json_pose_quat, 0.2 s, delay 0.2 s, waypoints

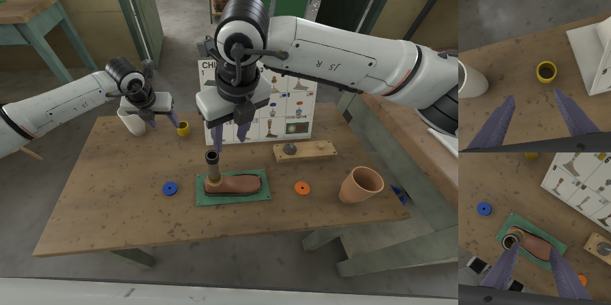R 449 14 227, 15 7 -99, 52 -85 3, 55. L 620 247 110, 38 1 -92, 1 -100 0, 72. Base. Head 2 53. Camera 145 3 579, 61 2 -79, 4 -100 0
{"right": {"position": [0.449, 0.014, 0.227], "rotation": [0.010, -0.958, -0.273, -0.083], "gripper": 0.055}, "left": {"position": [0.620, 0.247, 0.110], "rotation": [0.002, -0.981, -0.006, -0.195], "gripper": 0.072}, "base": [0.000, 0.000, 0.000], "head": [0.040, 0.918]}

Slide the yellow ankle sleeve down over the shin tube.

{"right": {"position": [0.509, -0.139, 0.212], "rotation": [0.001, -0.972, -0.094, -0.216]}, "left": {"position": [0.665, 0.213, 0.070], "rotation": [-0.002, -0.977, 0.015, -0.212]}, "base": [0.000, 0.000, 0.001], "head": [0.040, 0.917]}
